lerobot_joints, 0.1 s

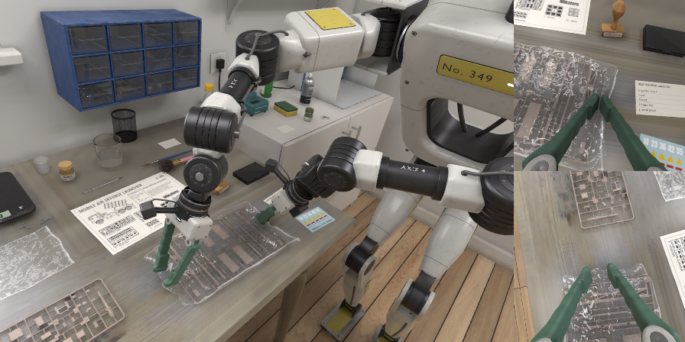R joints 112 26 -98 59 -57 -14 125, 793 -303 35, 37 -3 -93, -7 -100 1, 31. L joints 98 -18 -89 58 -53 -12 -115, 489 -295 27, 0 -53 -85, -100 0 0, 1. Torso joints 393. Camera 1053 112 630, -65 -52 -55, -68 72 12
{"right_j1.pos": 111.7, "right_j2.pos": 25.7, "right_j3.pos": -98.5, "right_j4.pos": 58.5, "right_j5.pos": -56.9, "right_j6.pos": -14.3, "right_j7.pos": 124.8, "right_grip.pos": 25, "left_j1.pos": 97.6, "left_j2.pos": -17.6, "left_j3.pos": -89.4, "left_j4.pos": 58.3, "left_j5.pos": -53.0, "left_j6.pos": -11.9, "left_j7.pos": -115.1, "left_grip.pos": 1, "t1.pos": 392.6}

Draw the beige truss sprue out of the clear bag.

{"right_j1.pos": 111.7, "right_j2.pos": 25.7, "right_j3.pos": -98.5, "right_j4.pos": 58.5, "right_j5.pos": -56.9, "right_j6.pos": -14.3, "right_j7.pos": 124.9, "right_grip.pos": 25, "left_j1.pos": 97.6, "left_j2.pos": -17.6, "left_j3.pos": -89.3, "left_j4.pos": 58.4, "left_j5.pos": -53.0, "left_j6.pos": -11.9, "left_j7.pos": -115.1, "left_grip.pos": 0, "t1.pos": 392.6}
